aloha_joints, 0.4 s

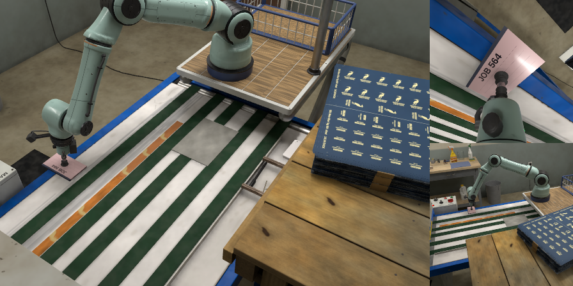R joints 25 63 11 87 -25 24 -138, 865 -329 5, 13 -6 -99, -64 -77 -4, 0. Camera 1451 590 995, -64 -38 -67, -53 85 2
[0.442, 1.103, 0.190, 1.512, -0.442, 0.426, -2.415, 0.00]

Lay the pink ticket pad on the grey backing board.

[0.441, 1.113, 0.187, 1.510, -0.445, 0.417, -2.412, 0.00]
